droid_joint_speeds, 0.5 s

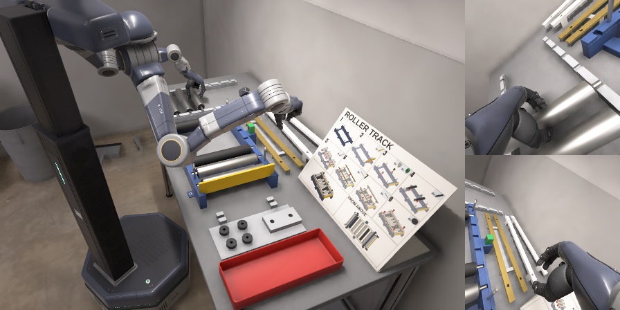R joints 106 51 -52 87 83 -82 -47, 363 -552 231, 24 5 -97, 95 17 25, 30, tips 15 24 124, 24 69 126, 6 69 125, -10 40 65, -21 39 59. L joints 24 47 -67 69 39 -64 6, 566 78 45, -15 9 -99, -86 49 17, 33, tips 15 -22 124, 24 -71 125, 6 -71 125, -10 -40 61, -21 -39 55. Torso joints 639. Base. Camera -445 -994 794, 61 50 -61, 63 -78 -1

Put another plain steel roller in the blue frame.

[0.00, 0.00, 0.00, 0.00, 0.00, 0.00, 0.00, 0.69, 0.000, 0.000, 0.000, 0.000, 0.000, 0.000, 0.000, 0.000, 0.000, 0.000, 0.000, 0.000, 0.000, 0.000, 0.000, 0.00, 0.20, 0.09, 0.44, 0.29, -0.35, -0.03, 0.80, 0.000, 0.000, 0.000, 0.000, 0.000, 0.000, 0.000, 0.000, 0.000, 0.000, -0.001, -0.006, -0.001, -0.001, -0.004, 0.000, 0.000, 0.000, 0.000]
